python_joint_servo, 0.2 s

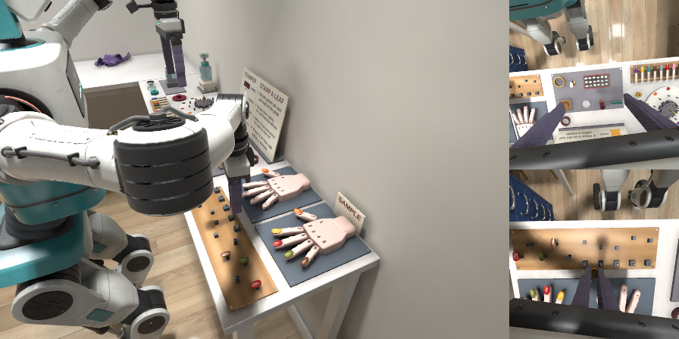R joints 107 54 -114 115 -85 77 -109, 410 -244 63, -1 -1 -100, 21 98 -1, 13. L joints 126 42 -100 105 -61 97 -117, 403 179 269, 0 0 -100, 0 100 0, 128. Torso joints 325. Base. Camera 214 -725 556, 37 72 -59, 89 -46 0
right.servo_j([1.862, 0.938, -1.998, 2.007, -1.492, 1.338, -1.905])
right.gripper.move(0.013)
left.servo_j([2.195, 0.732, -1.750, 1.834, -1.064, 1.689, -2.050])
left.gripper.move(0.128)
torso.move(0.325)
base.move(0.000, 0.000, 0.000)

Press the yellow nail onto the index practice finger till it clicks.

right.servo_j([1.835, 0.784, -1.970, 1.900, -1.454, 1.312, -1.785])
right.gripper.move(0.000)
left.servo_j([2.196, 0.732, -1.749, 1.832, -1.063, 1.691, -2.052])
